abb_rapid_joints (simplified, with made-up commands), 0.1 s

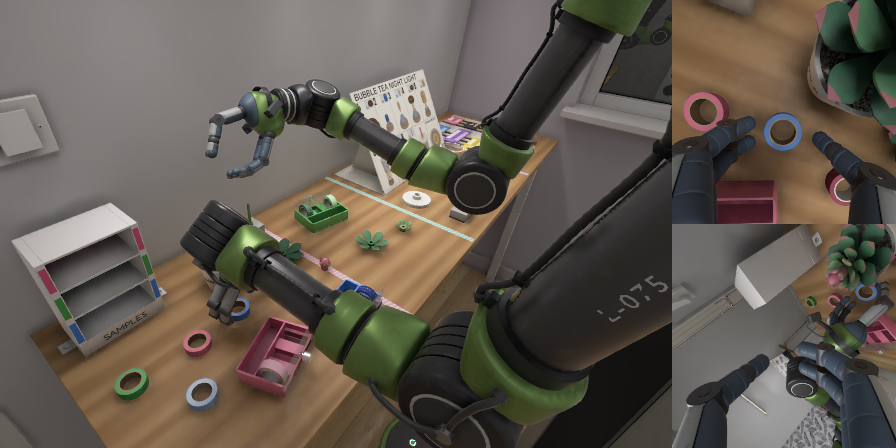R joints 8 8 101 90 -64 137, 591 -69 1074, 19 88 -45, -61 -25 -75, 31, tips 0 -25 146, 12 23 147, -12 23 147. L joints -17 9 88 37 -78 96, 548 14 833, 22 -2 -97, -8 -100 0, 61, tips 0 40 145, 12 -39 146, -12 -38 147. Torso joints 667. Base. Camera 240 413 1354, 24 -78 -58, -95 -32 4
T_ROB_R: MoveAbsJ [8.2,8.4,100.9,89.9,-64.0,136.9], v10, fine, tool0;
T_ROB_R: g_MoveTo 31.1;
T_ROB_R: Set_thumb [0.0,-24.8,145.5];
T_ROB_R: Set_index [11.5,23.5,146.5];
T_ROB_R: Set_middle [-11.5,23.4,146.5];
T_ROB_L: MoveAbsJ [-17.3,9.3,88.1,37.2,-77.8,96.0], v10, fine, tool0;
T_ROB_L: g_MoveTo 61.4;
T_ROB_L: Set_thumb [0.0,39.9,145.4];
T_ROB_L: Set_index [11.5,-38.6,146.3];
T_ROB_L: Set_middle [-11.5,-38.4,146.5];
Set_torso [667.2];
Set_base [0.0,0.0,0.0];

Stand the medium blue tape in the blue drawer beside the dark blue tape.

T_ROB_R: g_MoveTo 30.9;
T_ROB_R: Set_thumb [0.0,-24.0,145.0];
T_ROB_R: Set_index [11.5,23.0,146.9];
T_ROB_R: Set_middle [-11.5,23.0,146.9];
T_ROB_L: MoveAbsJ [-17.3,9.2,86.3,37.5,-76.3,94.8], v80, fine, tool0;
T_ROB_L: g_MoveTo 39.1;
T_ROB_L: Set_thumb [0.0,27.8,145.4];
T_ROB_L: Set_index [11.5,-26.6,146.3];
T_ROB_L: Set_middle [-11.5,-26.5,146.5];
Set_base [-0.3,-0.1,0.0];
